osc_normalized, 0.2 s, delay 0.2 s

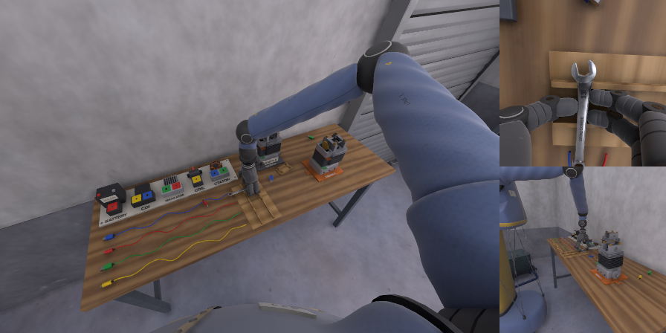R 696 -37 8, 0 0 -100, -93 -38 1, 12, tips 0 -18 159, 15 17 160, -15 17 160. Base. Head -4 47. Camera 137 -9 795, 67 -4 -74, -6 -100 0

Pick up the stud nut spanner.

[0.000, 0.000, 0.000, 0.000, 0.000, 0.000, 1.00, 0.000, 0.033, -0.018, 0.000, -0.032, -0.011, 0.000, -0.017, -0.011, 0.000, 0.000, 0.000, 0.000, 0.000]
